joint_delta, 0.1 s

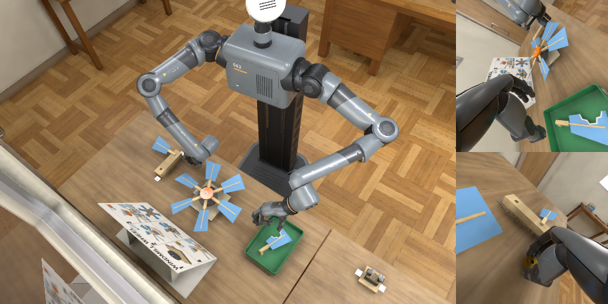R joints 78 44 -114 103 -112 84 -6, 373 -200 19, 0 1 -100, 1 -100 -1, 22, tips 17 28 123, 25 66 125, 6 66 124, -13 40 62. L joints 7 74 -18 119 88 -46 -60, 528 275 170, 40 4 -92, -17 99 -3, 63, tips 16 -7 123, 27 -86 125, 6 -86 125, -13 -40 67. Torso joints 680. Base. Camera 948 499 1397, -42 -36 -83, -52 85 -10

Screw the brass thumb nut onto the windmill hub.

R520518503529507511496485t501513496i499492498m500494498r500500498 L499500500501500500500501t500500500i500500500m500500500r500500500 B500500500
